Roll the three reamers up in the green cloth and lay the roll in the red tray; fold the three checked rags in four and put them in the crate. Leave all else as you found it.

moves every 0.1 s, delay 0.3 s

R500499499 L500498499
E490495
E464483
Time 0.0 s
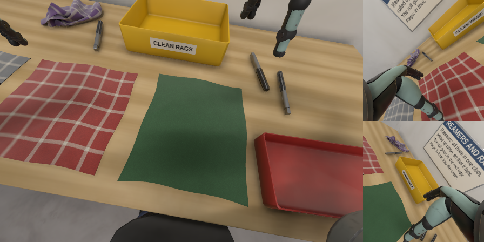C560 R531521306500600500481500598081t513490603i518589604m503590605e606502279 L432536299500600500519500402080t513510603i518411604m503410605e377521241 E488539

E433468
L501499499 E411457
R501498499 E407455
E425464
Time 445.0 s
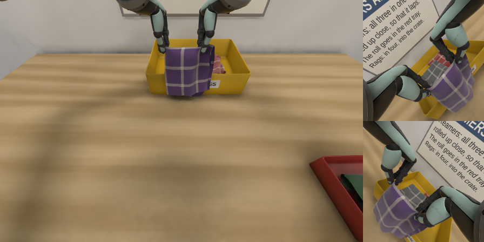C551 R512535342486599499479499598000t514525604i518537604m503535604e584496275 L488535341514599499485501401000t511466604i518458606m503464602e415506281 E500530

R500510512 L500510512
R500509512 L500510512
R500510512 L500509512
R500509512 L500509512
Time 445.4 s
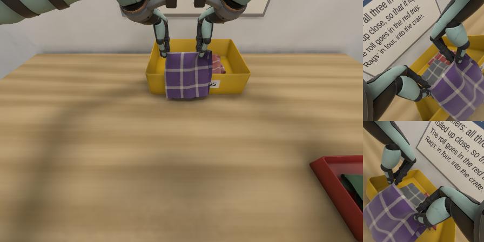C551 R512541348486599499479498598000t514525604i518537604m503535604e583500278 L488541347514599499485501401000t511466604i518458606m503464602e416510283 E500530

R500509512 L500510512
R500509512 L500509512
R500509512e491507506 L500509512
R500508512e491508506 L500508512
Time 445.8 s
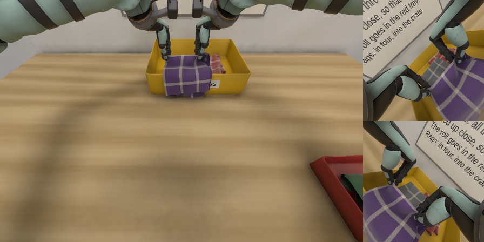C551 R512546354486599499479499598000t514525604i518537604m503535604e580504282 L488546353514599499485501401000t511466604i518458606m503464602e418514285 E500530

R500508512 L499508512
R500509512 L500509513
R500508513 L500508513
R500508513 L500508512
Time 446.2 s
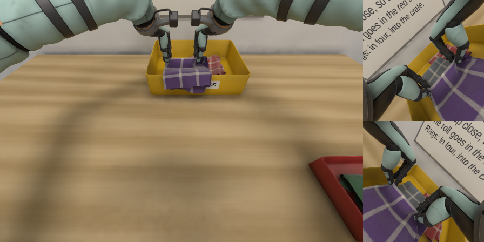C551 R512551360486599499479498598000t514525604i518537604m503535604e577507284 L488551359514599499485501401000t511466604i518457606m503464602e421518288 E500530

R500507513 L500508513
R500508513 L500507513
R500507513 L500507513
R501507513 L500507513
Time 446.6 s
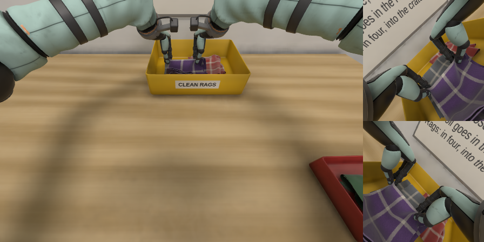C551 R512555367486599498479499598000t514525604i518537604m503535604e573512287 L488555366514599499485501401000t511466604i518457606m503464602e425521290 E500530

R500507513 L500507513
R500506513 L499506514
R500505514 L500505514
R500505514 L500505513
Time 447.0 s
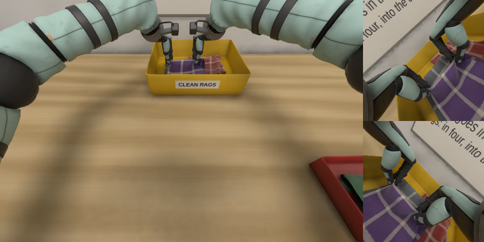C551 R512558372486599498479499598000t514525604i518537604m503535604e568517290 L488559371514599499485501401000t511466604i518457606m503464602e430525292 E500530

R500504510 L500504510
R500502506 L500502506
L500500502
R500499498
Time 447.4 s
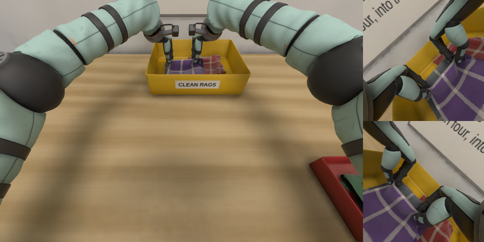C551 R512562380486599498479499598000t514525604i518537604m503535604e560523292 L488562379514599499485501401000t511466604i518458606m503464602e438528293 E500530

hold
hold
hold
hold
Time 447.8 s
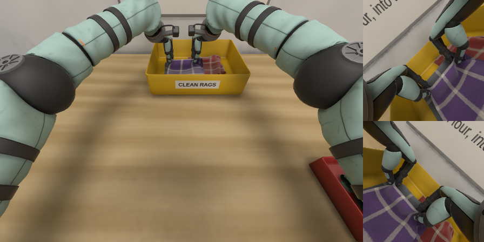C551 R512563382486599499479498598000t514525604i518537604m503535604e556525293 L488563381514599499485501401000t511466604i518458606m503464602e443529293 E500530

R501498495 L499498496
R501498494
L500498496
L500498496
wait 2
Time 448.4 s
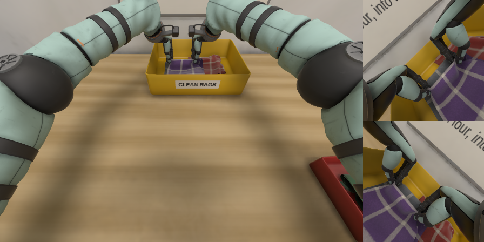C551 R512563382486599499479498598000t514525604i518537604m503535604e557524293 L488563381514599499485501401000t511466604i518457606m503464602e442529293 E500530

R501498498501500500500t502526489i497485491m501495496 L499498498501500500500t505475487i497520490m501503498
R501497499502500500500t500517494i499496497m500503499 L499497499502500500500t503486494i499508496m500496501
R500497499502500500500t499504499i500511502m500515501 L500497499502500500500t502503499i500493500m499485503
R500497499502500500500t499497500i501518501m500518501 L500498499502500500500t501511500i499487500m499484502
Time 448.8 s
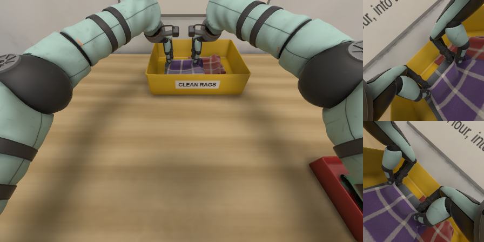C551 R512563381486599499479498598000t514525604i518537604m503535604e557524293 L488563381514599499485501401000t511466604i518457606m503464602e441529293 E500530

R500498499502500500500t499494501i499517501 L500498499502500500500t501514501i499484500m500485502
R500498499502500500500m500509501 L499497499502500500500t500511501i499490499m501491500
R500498499502500500500i499504500 L499497500502500500500t500504500i500497499m501495500
R501497499502500500500t500499500 L500497500502500500500t500501500i500501500
